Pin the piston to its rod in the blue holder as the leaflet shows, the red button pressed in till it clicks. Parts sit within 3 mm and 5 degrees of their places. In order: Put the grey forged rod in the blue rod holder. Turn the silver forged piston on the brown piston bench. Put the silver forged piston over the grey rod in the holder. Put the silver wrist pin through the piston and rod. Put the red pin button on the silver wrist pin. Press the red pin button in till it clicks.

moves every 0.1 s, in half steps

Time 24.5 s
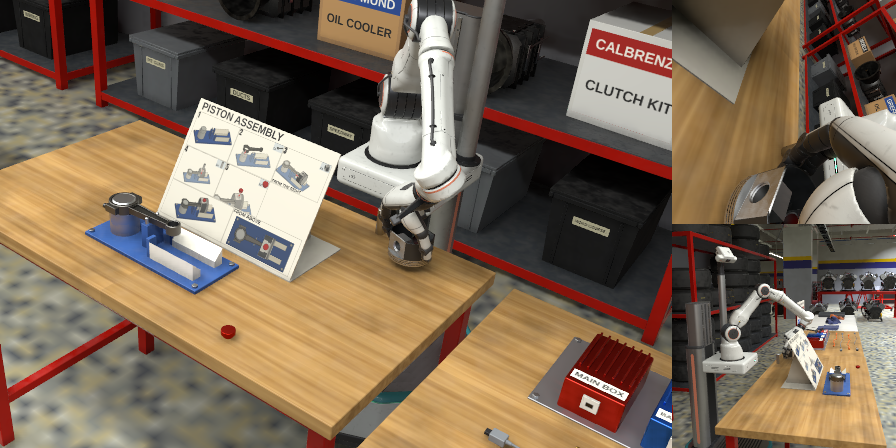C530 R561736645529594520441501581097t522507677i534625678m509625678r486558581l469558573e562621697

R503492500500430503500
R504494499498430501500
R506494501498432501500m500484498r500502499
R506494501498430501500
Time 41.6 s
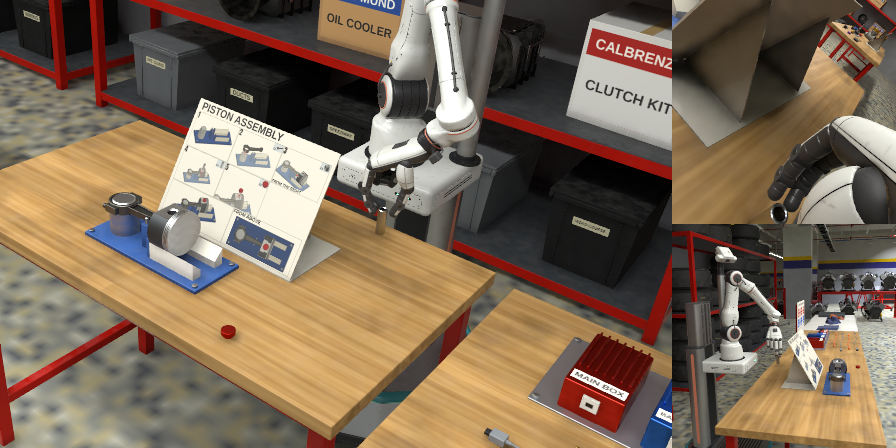C530 R547732675500600500406500535026t522542677i534589678m508590678r486557594l470555585e563600745

R498506501t499504500i500495500m500495500
Rt499504500i500495500m500495500
Rt500504500i500495500m500495500
Rt500501500i500495500m500499500
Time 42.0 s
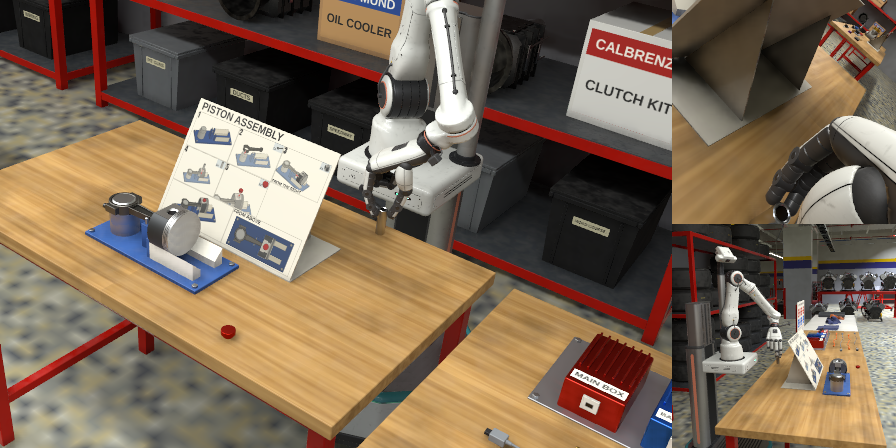C530 R547733675500600500406500535017t521546677i534584678m508584679r486557594l470555585e563600744

Rt500505498i499498499m500497498
Rt501516495i498494497m500493496r500500497l500501497
Rt503525492i498490496m500488495r500500496l501500496
Rt502520494i499491497m500491496r500500496l501501496
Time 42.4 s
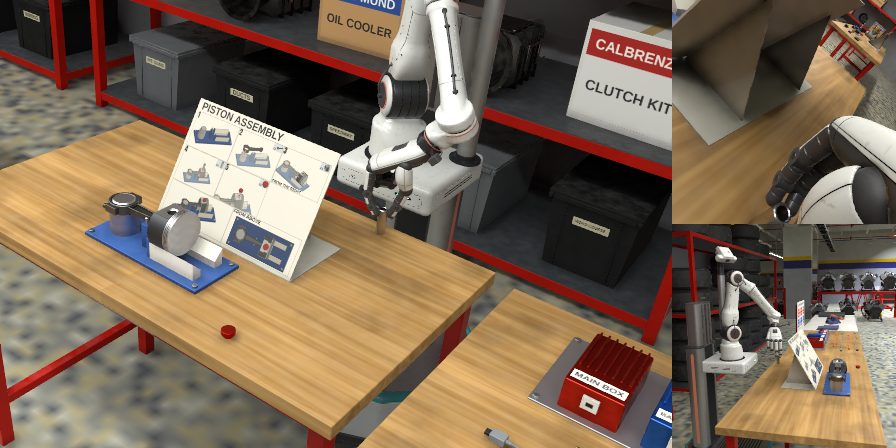C530 R547733675500600500406500535013t521549676i534582678m509584678r486557591l470556582e563601744

R500496500t502518494m500490496r500500496l501501496
R500486500r500500496l501501496
R498472501r500501496
R496444501r500501496l500501497
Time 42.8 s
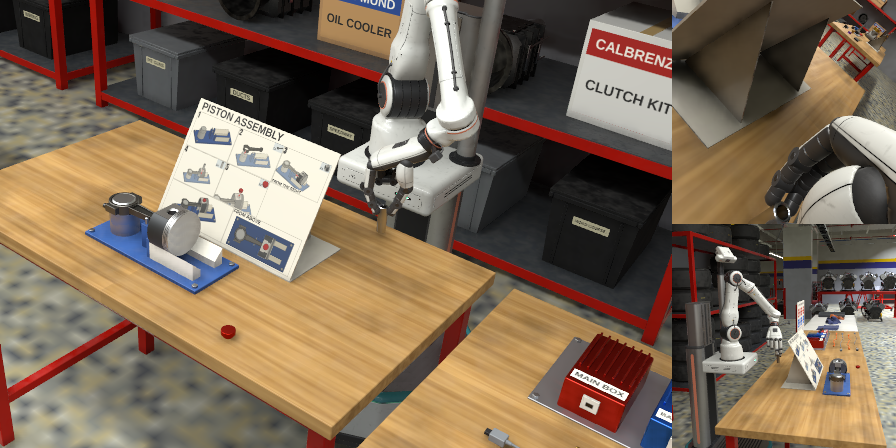C530 R547731674500600500406500535013t522549676i534582678m509584678r486557587l470557578e562600746

R494416499500498500500t502519494i497491497m499489495r500501496l500501497
R489394499t502522493i497490497m499488495r499501496l500501497
R483384496500496500500t502524492i497488496m499486494r499501497l500501497
R474378490501494502500t502526491r499501497
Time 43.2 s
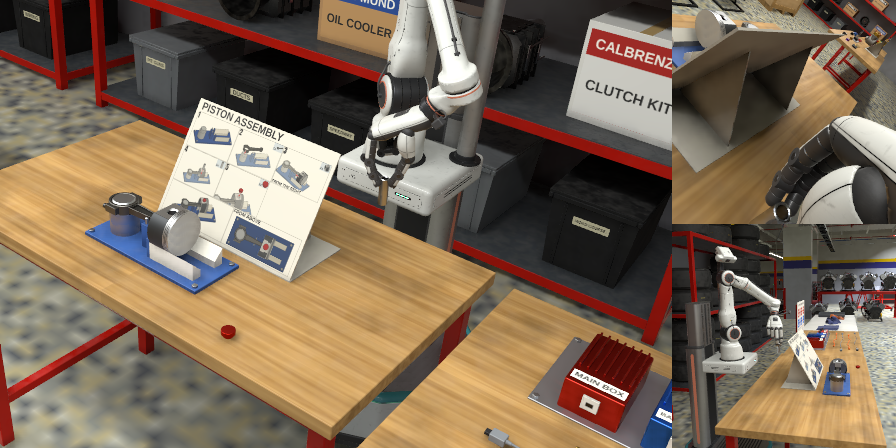C530 R546711674500600499406500534012t522549676i534582678m509584678r486558582l470558574e559600761

R465382490501494502500i498487495r500502498l500501498
R457386486501492502500
R449388482501490502500
R441394479501486502500r499502499
